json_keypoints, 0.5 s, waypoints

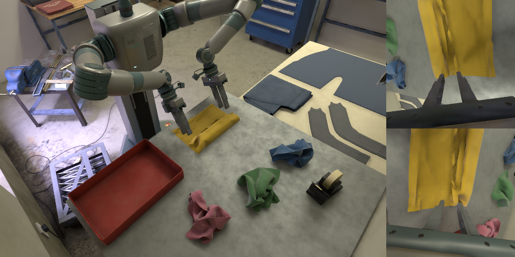R 544 -111 56, 54 -2 -84, 84 -4 54, 36. L 558 129 64, 48 -1 -88, -88 4 -48, 34. Base. Camera 1134 -585 887, -51 45 -73, 70 71 -5
{"right": {"points": [478.7, -108.5, 156.4, 520.4, -110.3, 40.5, 567.3, -112.4, 70.9]}, "left": {"points": [501.1, 129.6, 169.9, 534.5, 129.8, 51.5, 582.2, 127.9, 77.4]}, "base": [0.0, 0.0, 0.000]}

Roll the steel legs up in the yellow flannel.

{"right": {"points": [536.4, -75.8, 189.4, 534.0, -76.2, 63.0, 610.2, -78.0, 86.8]}, "left": {"points": [600.1, 175.2, 210.4, 574.8, 176.0, 87.2, 649.8, 174.8, 94.9]}, "base": [0.2, 0.0, 0.000]}
